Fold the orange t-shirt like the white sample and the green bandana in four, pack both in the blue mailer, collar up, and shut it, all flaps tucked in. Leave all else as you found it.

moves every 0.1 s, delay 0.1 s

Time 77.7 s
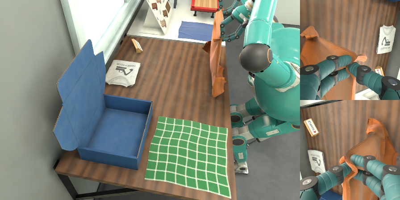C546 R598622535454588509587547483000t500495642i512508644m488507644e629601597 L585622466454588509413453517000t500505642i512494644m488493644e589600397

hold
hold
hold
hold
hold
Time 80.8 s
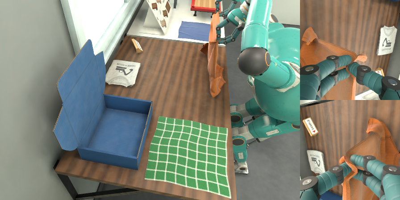C546 R594625534455589509587546483000t500495642i512508644m488507644e627602597 L581626466455589509413454517000t500505642i512494644m488493644e588603396

R486512497500500499500 L485511497500500499500
R485512496500500498500 L485512496500500498500
R485512495499500498500 L485512496500500498500
R485511494499500498500 L484511495499500498500e501507492
R485512494 L484511493499500498500
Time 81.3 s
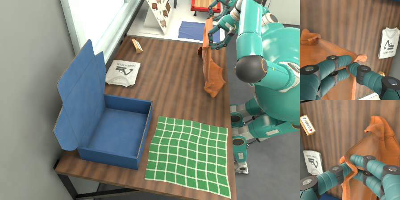C546 R586631532458590508589543482000t500495642i512508644m488507644e623605596 L573632464458590509412457518000t500505642i512494644m488493644e586608392

R484512492500500498500 L485511492500500498500
R484511491499500498500 L484511492500500498500
R484511491499500498500 L484511491499500498500
R485511492500500498500 L484511492499500498500
R485512493500500498500e491503493 L484511493500500498500
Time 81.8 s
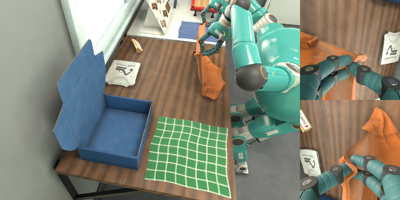C546 R577638528462592508590539482000t500495642i512508644m488507644e615609591 L564639459462592507410461518000t500505642i512494644m488493644e586614387

R485511494499500498500 L485512494500500498500
R485511495499500498500 L486512495500500498500
R485512497500500498500 L485512497500500498500
R486513500500500498500 L485512500499500498500
R486512502499500498500 L486512502499500498500
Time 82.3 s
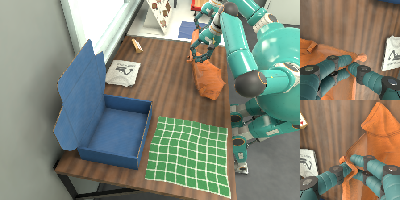C546 R570644525466594507592535482000t500495642i512508644m488507644e611611588 L556644457466594507408465518000t500505642i512494644m488493644e586617385

R486512503499500498500 L486512503499500497500
R486513503499500497500 L486512503500500497500
R485514503 L485513503500500497500
R485513503500500498500 L485513503499500498500
R485513503500500497500 L485513503499500498500
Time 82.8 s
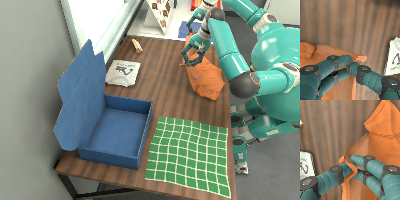C546 R562651526470595506593530481000t500495642i512508644m488507644e608616588 L549651458471595506406470519000t500505642i512494644m488493644e583620387

R485513503499499497500 L485513503500500498500
R485513503499500498500 L485513503500499497500
R485513503499500498500e496505497 L485514503499500497500
R486514502500500497500 L485514503499500498500
R486514503500500497500 L485514503500500498500
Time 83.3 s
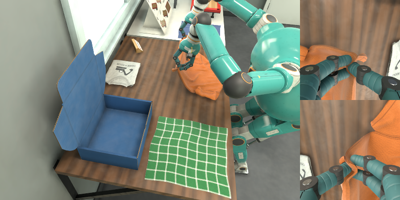C546 R553659528476597505595525481000t500495642i512508644m488507644e605621586 L540659460476597504405476519000t500505642i512494644m488493644e578625392

R485514503499500498500 L485513503500500498500
R485514503499500498500 L486513503499500497500e494503509
R485513503499500498500 L486513503499500497500e495504507
R485513503500500497500 L485514503500500498500e495503508
R485514503500500497500 L485514503500500498500e494505509
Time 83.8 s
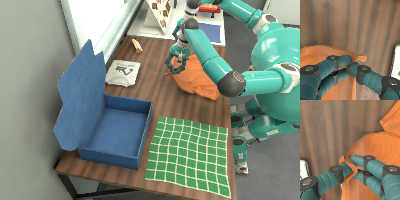C546 R546666530480598504596520481000t500495642i512508644m488507644e602625584 L533666461481598504404481519000t500505642i512494644m488493644e575627395

R486514503500500498500 L485513503499500498500
R486513503499500498500 L486513503499500498500
R486513503499500498500 L486514503500500497500
R486513503499500498500 L486514503500500497500
R486514503500500498500 L486514504499500498500
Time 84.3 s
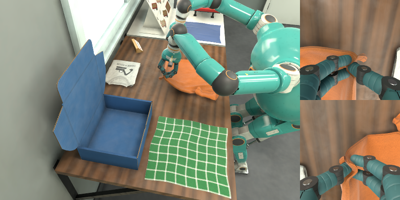C546 R538673531485599503597515481000t500495642i512508644m488507644e599629581 L525673463486599503403486519000t500505642i512494644m488493644e572630400

R486514504500500498500 L486514504499500498500
R486514504500500497500 L486514504500500498500
R486514504499500497500 L486514504500500498500
R486514504499500498500 L486514504499500498500
R486513504500500498500 L486514505499500498500
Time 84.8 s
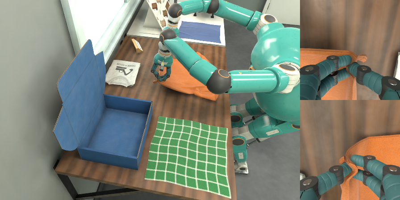C546 R531681533491600502598509481000t500495642i512509645m488507644e595634576 L517681465491600502402491520000t500505642i512494644m488493644e569634407

R487513504500500498500 L486514505500500498500
R487514503500500498500m500479489 L486515503500500498500
R486514504500500498500 L486514503499500498500
R486513503499500498500 L487513504499500498500
R486513503499500498500 L487513503499500498500
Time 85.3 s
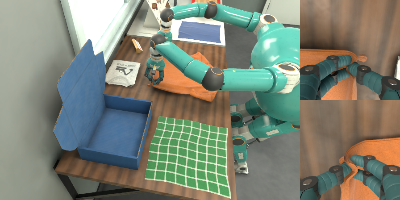C546 R523688535495600501598505481000t500495642i512509645m488507644e592638569 L510689467495600501402495520000t500505642i512494644m488493644e566638416

R487512502 L488512502
R489510502500500499500 L489511502500500499500
R490509502 L490509502500500499500
R491508501500500499500 L491508502
R493506501 L493506501500499499500
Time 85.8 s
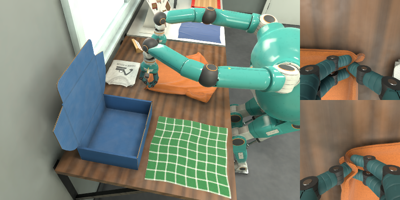C546 R517695537499600500598501481000t500495642i512509645m488507644e588643556 L503695468499600500402499520000t500505642i512494644m488493644e565642427

R495504501 L495505501
R497503501 L497503501
R498502501 L497502501
R499502500 L498502500
hold
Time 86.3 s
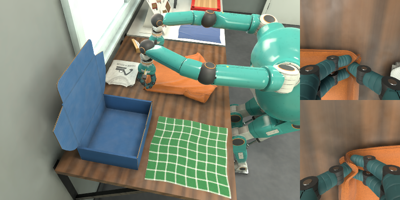C546 R515697537499600500598501481000t500495642i512509645m488507644e588643553 L501697469500600500402500519000t500505642i512494644m488493644e564643430

R500500500500500499500
hold
L500500500
hold
hold
R499505500 L500505500
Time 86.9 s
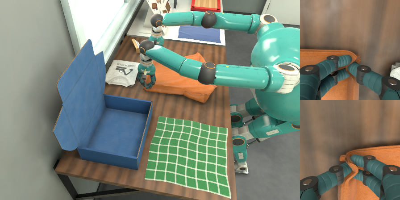C546 R515697537500600500598500481000t500495642i512509645m488507644e588644551 L501697469500600500402500519000t500505642i512494644m488493644e564643430

R499509500 L500509500
R500508500 L500508500
Rt500522486i500480490m500481490 Lt500475484
R500501500t500517490i500484493m500485493 Lt500482489i500514493m500515493
Rt500515492i500486494m500487494 L500502500t500496498i500502499m500503499
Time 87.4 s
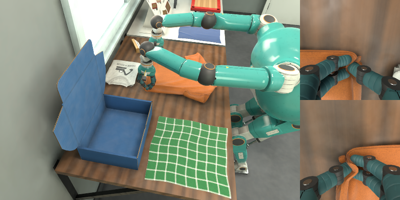C546 R514699537500600500598500481000t500495642i512508645m488507644e588645551 L501699469499600500402499519000t500505642i512494644m488493644e564644430

Rt500510495i500490496m500491496 Lt500507503i500494502m500495502
Rt500498501i500499500m500501500 Lt500511503i500490502m500491502
Rt500490503i500506502m500507502 Lt500513503i500489502m500490502
R500501500t500489503i500507502m500508502 L500502500t500512503i500493502m500489503
Rt500489503i500508502 Lt500509502i500495501m500490502
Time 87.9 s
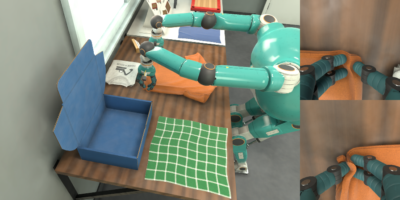C546 R514699537500600500598500481004t500490644i512510645m488510645e588645551 L501699469499600500402499519011t500515645i512486646m488488645e564644430

Rt500492502i500507501m500506501 L500502500m500492503
Rt500494501i500506501 Lm500493502
Rt500495501i500505501 Lt500498499i500502499m500501500
Rt500497501m500502501 Lt500490497i500507498m500506498
Rt500504499i500498499m500498499 Lt500484494i500512496m500511496
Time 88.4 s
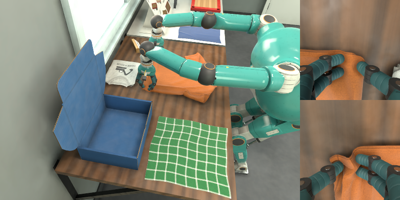C546 R515699537500600500598500481019t500481646i512517646m488517647e588645551 L501699469500600500402500519014t500516645i512485646m488485646e564644430

Rt500511496i500492497m500492497 Lt500483493i500513495m500513495
Rt500517493i500487496m500487495 Lt500490496i500508497m500508497
Rt500515493i500489496 Lt500497500i500503500m500503500
Rt500508497i500493498 Lt500499500i500502500m500502500
Rt500502500i500498500m500499500 Lt500502501i500499501m500500501
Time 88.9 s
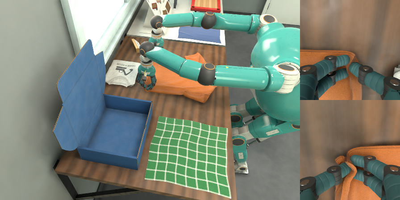C546 R515699537500600500598500481000t500493641i512508644m488508643e588645551 L501700469500600500402500519000t500508642i512492644m488491644e564644430

Rt500494503i500505502m500505502 Lt500507502i500494502m500495502
Rt500489504i500509503m500509503 Lt500510503i500491502m500492502
Rt500488504i500509503m500510503 Lt500510503i500491502m500491502
R500500500t500489503i500509502m500507502 Lt500508502i500492501m500491502
Rt500492502i500507502m500505501 Lt500507502i500494501m500492502
Rt500494501i500506501 Lt500506501
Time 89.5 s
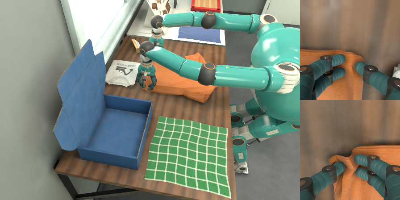C546 R515699537500600500598500481017t500482645i512516646m488516646e588645551 L501699469500600500402500519016t500517645i512484646m488484646e564644430

Rt500494501i500507501m500505501 Lt500507501i500494501m500493501
Rt500495500m500505500 Lt500506501
Rt500494500i500508500m500507500 Lt500508500i500492500m500492500
Rt500495500i500507500m500506500 L499502500m500493500
R499501500t500494500i500508500m500507500 Lt500509500i500491500m500491500
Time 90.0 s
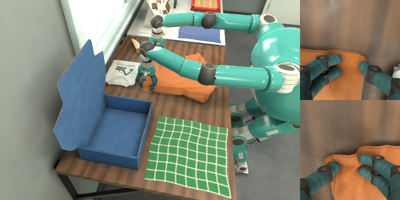C546 R515699537500600500598500481030t500475646i512523647m488522647e588645551 L501699469500600500402500519028t500523646i512478647m488478647e564644430

Ri500507500m500506500 L500501500
R500501500t500494499i500507500m500507500 Lt500509501i500492501m500491501
Li500493501
Rt500494499i500507500m500506500 Lt500509500i500492500m500491500
Rt500498500i500505500m500505500 Li500493500m500493500
